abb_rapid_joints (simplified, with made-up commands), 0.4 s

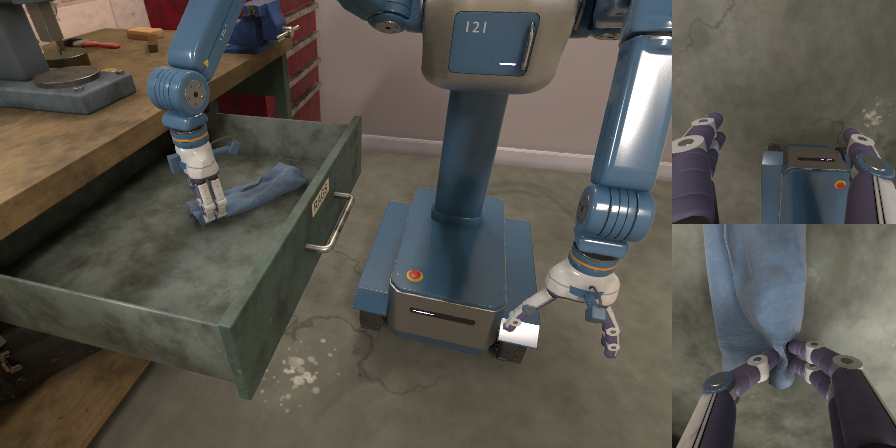R joints 127 35 76 152 48 114, 565 -471 649, -1 -1 -100, 56 83 -1, 9, tips 0 -13 145, 12 13 146, -12 12 147. L joints 113 -7 82 6 -26 92, 589 176 539, 5 -1 -100, 1 -100 1, 126, tips 0 75 145, 12 -74 147, -12 -74 147. Torso joints 484. Camera 1103 -30 1085, -76 -26 -59, -30 95 -3
T_ROB_R: MoveAbsJ [127.0,34.7,75.9,152.4,48.5,114.2], v10, fine, tool0;
T_ROB_R: g_MoveTo 8.8;
T_ROB_R: Set_thumb [0.0,-13.4,145.0];
T_ROB_R: Set_index [11.5,12.7,146.3];
T_ROB_R: Set_middle [-11.5,12.5,146.7];
T_ROB_L: MoveAbsJ [112.9,-6.9,82.5,5.9,-26.4,91.8], v10, fine, tool0;
T_ROB_L: g_MoveTo 126.1;
T_ROB_L: Set_thumb [0.0,75.1,145.4];
T_ROB_L: Set_index [11.5,-74.0,146.6];
T_ROB_L: Set_middle [-11.5,-74.0,146.6];
Set_torso [484.3];

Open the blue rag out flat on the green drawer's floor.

T_ROB_R: MoveAbsJ [127.4,35.1,76.3,150.5,48.8,115.3], v20, fine, tool0;
T_ROB_R: g_MoveTo 64.3;
T_ROB_R: Set_thumb [0.0,-41.4,145.1];
T_ROB_R: Set_index [11.5,39.7,146.3];
T_ROB_R: Set_middle [-11.5,40.5,146.7];
